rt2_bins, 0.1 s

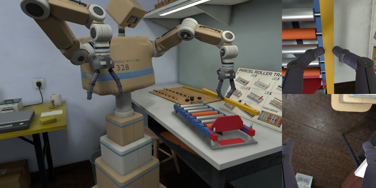R 270 -277 245, 0 0 -100, 0 100 0, 126, tips 0 -74 146, 0 74 147. L 495 318 149, 0 1 -100, 49 87 0, 13, tips 0 14 145, 0 -15 146. Base. Camera 947 -674 428, -73 64 -24, 66 75 -3

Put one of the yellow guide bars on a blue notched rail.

0 128 128 128 128 128 128 0 128 128 128 128 128 128 130 126 128 128 128 128 255 128 128 128 128 128 128 128 128 128
